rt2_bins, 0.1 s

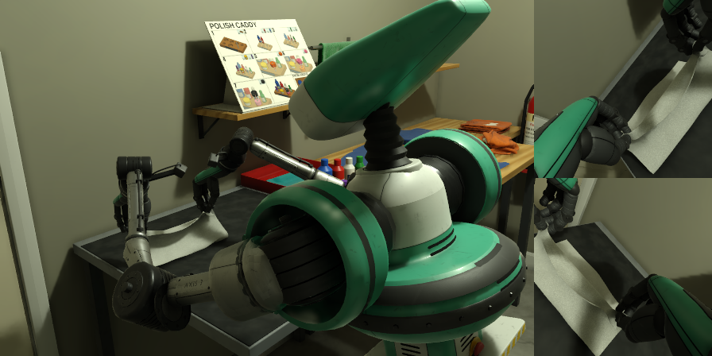R 679 -107 893, 1 0 -100, 97 26 1, 0, tips 16 47 121, 20 61 126, 4 58 125, -13 53 122, -27 55 109. L 688 93 892, 2 -1 -100, -92 38 -2, 0, tips 17 -47 121, 22 -59 124, 4 -56 123, -12 -54 122, -28 -56 109. Base. Camera -290 663 1365, 66 -68 -30, -73 -69 -3

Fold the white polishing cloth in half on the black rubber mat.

0 130 128 128 128 128 128 255 128 128 128 128 128 128 128 128 128 128 128 128 128 128 128 131 128 128 128 128 128 255 128 128 128 128 128 128 128 128 128 128 128 128 128 128 128 128 128 128
